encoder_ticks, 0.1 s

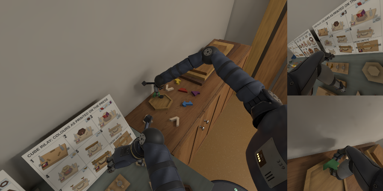R joints -58 122 20 79 75 -59 109, 524 -613 875, 0 0 -100, 13 -99 0, 27, tips 15 26 124, 24 68 125, 6 68 125, -10 43 56, -22 41 51. L joints 106 18 -95 88 70 -78 73, 610 7 1055, 0 0 -100, -100 0 0, 96, tips 15 12 123, 21 -106 124, 4 -106 125, -13 -107 122, -28 -104 102. Torso joints 658. Camera 472 272 1651, 13 -74 -66, -99 -10 -8
1390,3439,2279,2947,2900,1374,3284,27,15,26,124,24,68,125,6,68,125,-10,43,56,-22,41,51,3249,2248,968,3046,2840,1158,2880,96,15,12,123,21,-106,124,4,-106,125,-13,-107,122,-28,-104,102,658

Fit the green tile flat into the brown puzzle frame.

1386,3439,2279,2948,2898,1376,3288,12,17,44,119,22,59,123,6,60,122,-10,43,56,-21,41,51,3249,2248,968,3046,2840,1158,2880,96,15,12,123,21,-106,124,4,-106,125,-13,-107,122,-28,-104,102,658
